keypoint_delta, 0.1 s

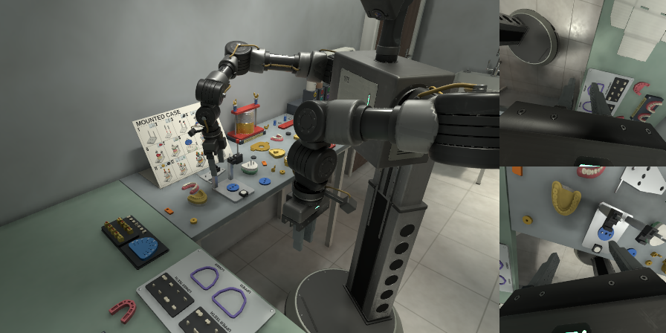R -121 596 1043, 11 99 -1, 18 -1 98, 93. L 121 504 541, 0 100 0, -70 0 -72, 28. Base. Camera 755, 0 50 87, 100 0 0

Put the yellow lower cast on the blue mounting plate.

R455520493442501513521503483 L500500500 B500500500
